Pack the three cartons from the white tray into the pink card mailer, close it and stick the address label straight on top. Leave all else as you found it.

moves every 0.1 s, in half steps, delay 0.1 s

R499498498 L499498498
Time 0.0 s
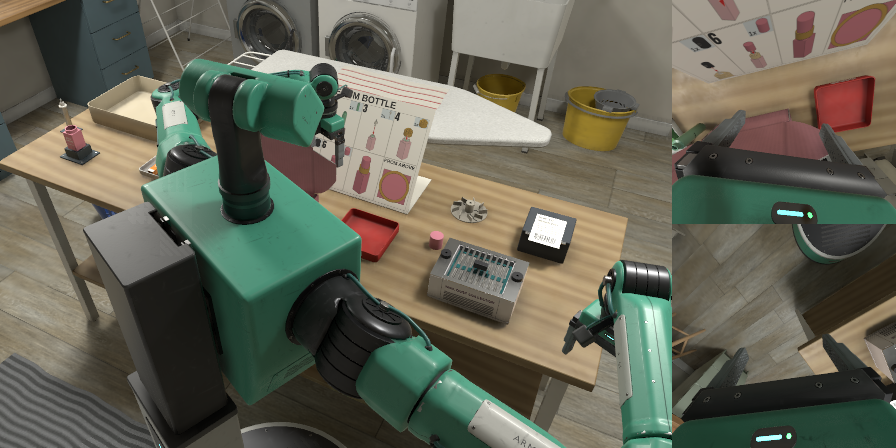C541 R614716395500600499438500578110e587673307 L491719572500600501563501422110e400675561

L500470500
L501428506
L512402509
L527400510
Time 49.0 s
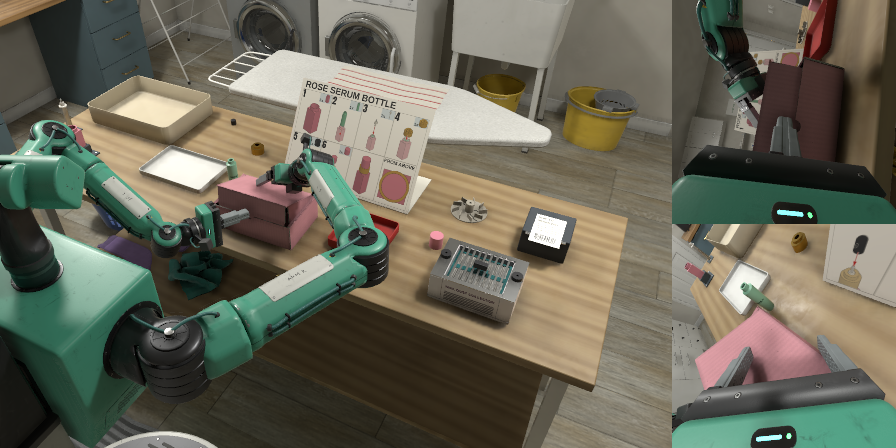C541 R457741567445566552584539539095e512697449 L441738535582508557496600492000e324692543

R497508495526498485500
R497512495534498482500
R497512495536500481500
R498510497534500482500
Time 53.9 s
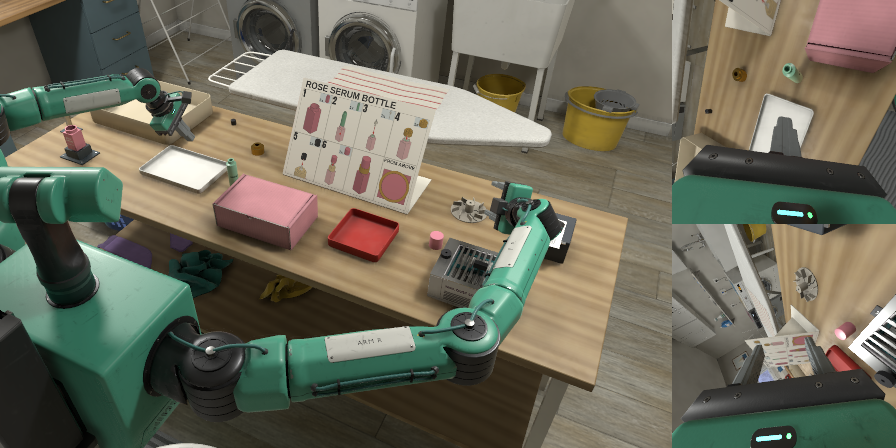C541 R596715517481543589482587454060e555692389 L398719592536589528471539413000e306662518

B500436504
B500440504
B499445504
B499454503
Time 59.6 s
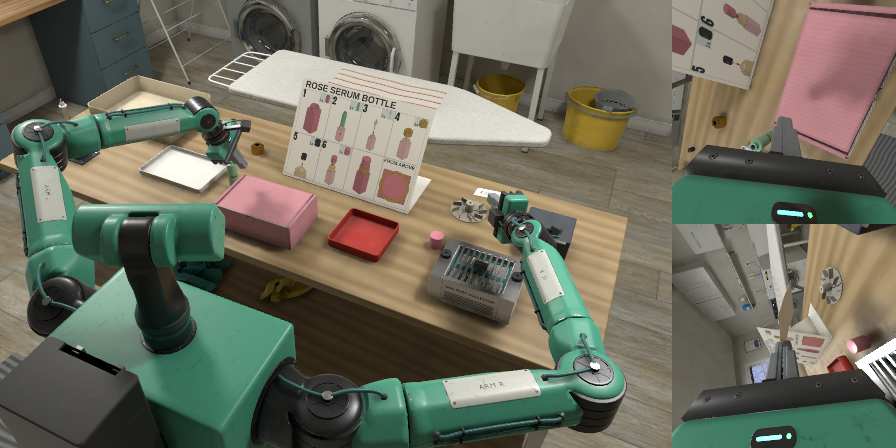C541 R589714519483519597497598480000e596695372 L434727572535589529473539412000e344666498

R374494523519498493500
R376494522
R376494522
R377498519502500499500
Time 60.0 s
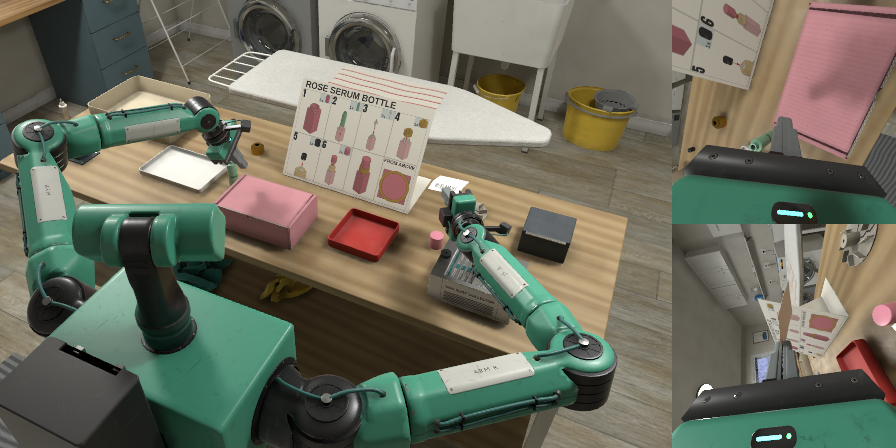C541 R562713524483509598501600491000e594692379 L434727572535589529473539412000e344666498

R377500519
R379500520
R379498523
R378498521e455468585
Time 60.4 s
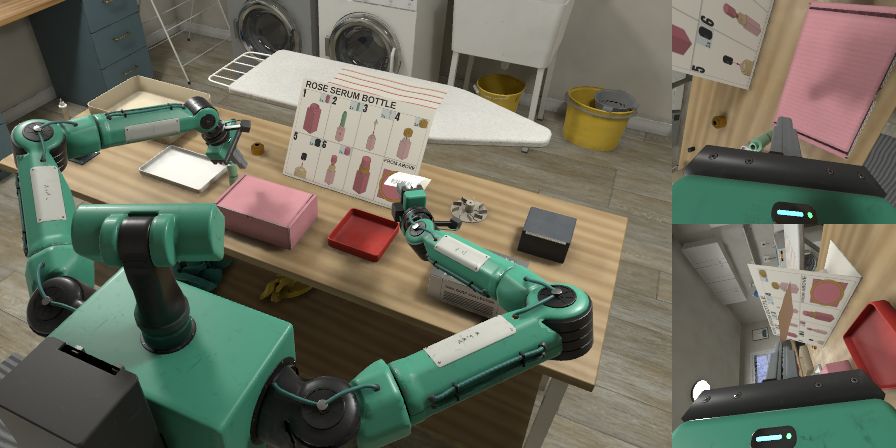C541 R536714529483508598501600492000e589681394 L434727572535589529473539412000e344666498

R377498519e447466587
R378498521
R378498521
R379500520e430484583
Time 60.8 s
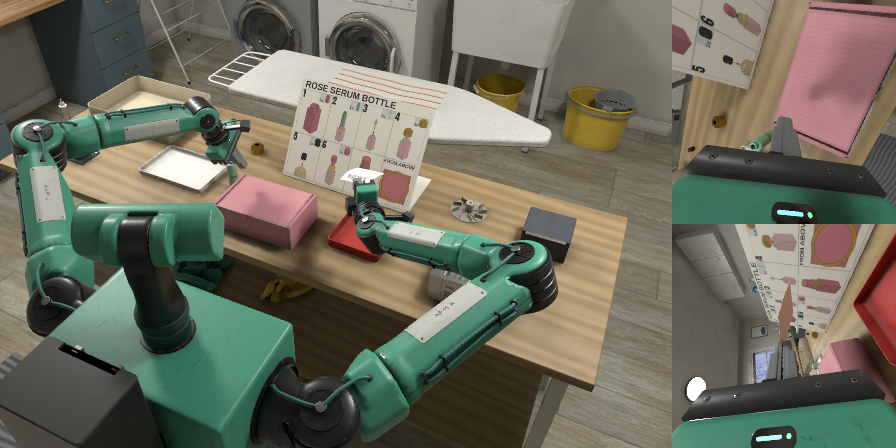C541 R509713534483508598502600492000e578674413 L434727572535589529473539412000e344666498

R379504520
R379510520499500498500
R381520519e416512577
R383530518e414524574
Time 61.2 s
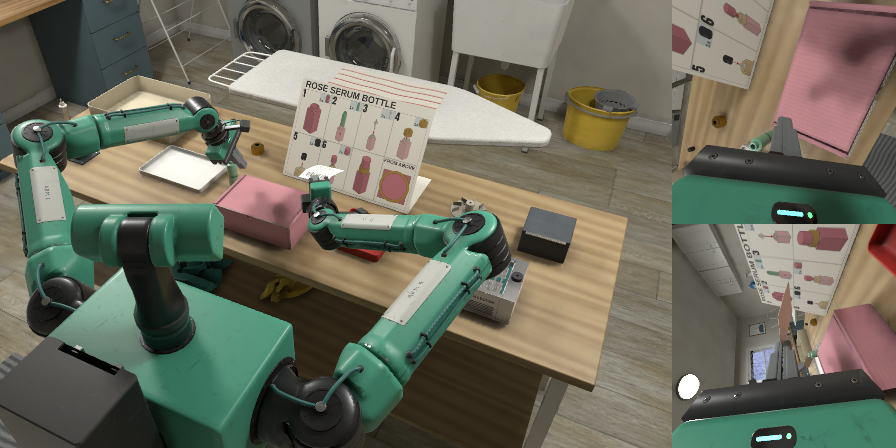C541 R482715539483509598502600491000e562673430 L434727572535589529473539412000e344666498

R386538518e411536569
R390542518e406538562
R402540516e412536552
R418534511
